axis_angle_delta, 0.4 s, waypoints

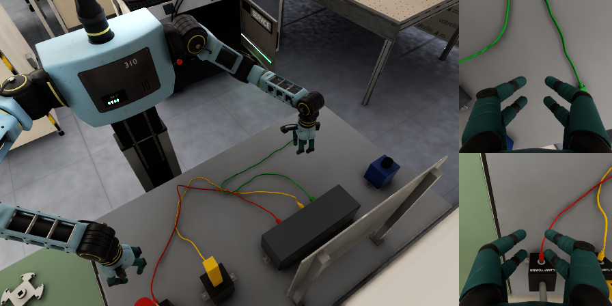R 463 -230 131, 0 0 -100, 0 100 0, 27, tips 18 -22 131, 19 22 131, -19 22 131, -19 -22 131. L 376 493 87, 1 0 -100, -90 44 -1, 27, tips 19 22 131, 19 -22 131, -19 -21 131, -19 21 132. Base. Camera 845 -69 966, -54 28 -79, 53 84 -6

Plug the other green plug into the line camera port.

right position: 0.0 0.0 0.0; rotation: -0.99 -0.08 0.09 0.1; gripper: 2.8; thumb: 0.0 -0.1 0.0; index: 0.0 0.0 0.0; middle: 0.0 0.0 0.0; ring: 0.0 0.0 0.0
left position: -8.5 5.7 -1.2; rotation: 0.01 0.02 1.00 29.5; gripper: 2.7; thumb: 0.0 0.0 0.0; index: 0.0 -0.1 0.0; middle: 0.0 0.0 0.1; ring: 0.0 0.0 0.0
base: 0.0 0.0 0.0
